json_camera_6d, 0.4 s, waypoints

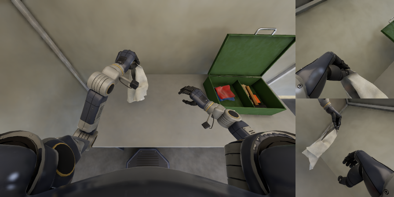R 210 -10 592, -45 -7 89, -45 -84 -30, 43, tips 15 18 124, 21 76 125, 4 76 125, -12 76 122, -28 78 109. L -59 -182 509, 26 -15 95, -27 94 22, 0, tips 16 -41 125, 25 -50 126, 4 -49 126, -12 -47 122, -28 -49 109. Base. Head 0 57. Camera 803, 0 -54 -84
{"right": {"position": [0.210, -0.010, 0.592], "rotation": [-0.770, 0.536, -0.346, -0.452, -0.841, -0.297], "gripper": 0.043, "thumb": [0.015, 0.018, 0.124], "index": [0.021, 0.076, 0.125], "middle": [0.004, 0.076, 0.125], "ring": [-0.012, 0.076, 0.122], "little": [-0.028, 0.078, 0.109]}, "left": {"position": [-0.059, -0.182, 0.509], "rotation": [0.927, 0.317, -0.202, -0.273, 0.937, 0.220], "gripper": 0.000, "thumb": [0.016, -0.041, 0.125], "index": [0.025, -0.050, 0.126], "middle": [0.004, -0.049, 0.126], "ring": [-0.012, -0.047, 0.122], "little": [-0.028, -0.049, 0.109]}, "base": [0.000, 0.000, 0.000], "head": [0.000, 0.996]}

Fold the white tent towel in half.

{"right": {"position": [0.210, -0.010, 0.592], "rotation": [-0.770, 0.536, -0.346, -0.452, -0.841, -0.297], "gripper": 0.043, "thumb": [0.015, 0.018, 0.124], "index": [0.021, 0.075, 0.125], "middle": [0.004, 0.076, 0.125], "ring": [-0.012, 0.075, 0.122], "little": [-0.028, 0.077, 0.109]}, "left": {"position": [-0.059, -0.182, 0.509], "rotation": [0.927, 0.317, -0.202, -0.273, 0.937, 0.220], "gripper": 0.000, "thumb": [0.017, -0.064, 0.116], "index": [0.020, -0.037, 0.120], "middle": [0.004, -0.042, 0.123], "ring": [-0.012, -0.047, 0.122], "little": [-0.028, -0.049, 0.109]}, "base": [0.000, 0.000, 0.000], "head": [0.003, 0.994]}
